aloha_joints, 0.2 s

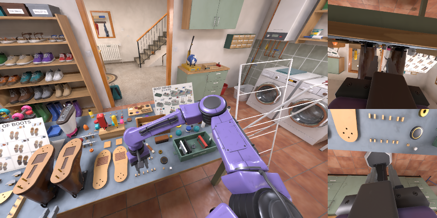R joints 107 30 61 105 -46 -85 87, 431 -95 157, -17 -1 -98, 4 -100 0, 34. L joints 85 71 36 107 129 -54 -19, 507 332 55, 92 -24 -30, 27 96 6, 26. Torso joints 813. Base. Camera 126 -44 744, 69 -41 -59, -50 -86 0
[1.491, 1.232, 0.623, 1.874, 2.252, -0.945, -0.326, 0.28, 1.861, 0.531, 1.060, 1.825, -0.810, -1.475, 1.519, 0.37, 0.813, 0.000, 0.000, 0.000]

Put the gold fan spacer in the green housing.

[1.469, 1.205, 0.631, 1.873, 2.371, -0.917, -0.346, 0.28, 1.861, 0.531, 1.060, 1.825, -0.810, -1.475, 1.519, 0.37, 0.813, 0.000, 0.000, 0.000]
